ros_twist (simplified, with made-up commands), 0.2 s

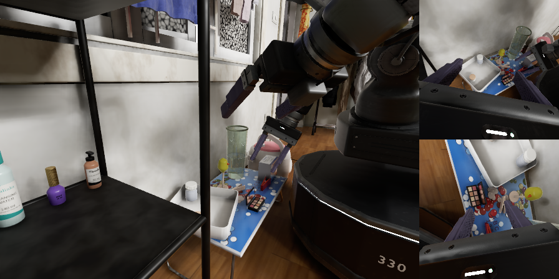R 346 219 291, 33 28 -90, 93 8 36, 65. L 266 468 499, 72 -41 -56, -54 -84 -7, 110. Camera 95 827 553, 59 -76 -28, -79 -62 0

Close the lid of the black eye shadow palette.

right_twist: {linear: {x: -0.028, y: 0.114, z: -0.147}, angular: {x: -0.34, y: -0.09, z: -0.07}}
right_gripper: {position: 0.065}
left_twist: {linear: {x: 0.000, y: 0.000, z: 0.000}, angular: {x: 0.00, y: 0.00, z: 0.00}}
left_gripper: {position: 0.110}
